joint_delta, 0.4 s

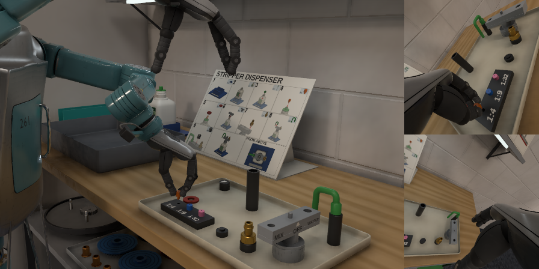R joints 122 61 -75 112 83 -94 50, 502 -281 334, 0 0 -100, 100 0 0, 96, tips 15 -12 123, 21 106 124, 4 106 125. L joints 88 -2 -92 94 39 -96 99, 483 -88 52, 0 0 -100, -100 -7 0, 3, tips 16 -36 124, 24 -55 126, 7 -53 126. Torso joints 230. Base. Camera 452 -943 381, 9 97 -23, 100 -9 1

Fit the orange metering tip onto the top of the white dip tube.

L507500509505507491496497t502484494i498508497m499507496 B500500500
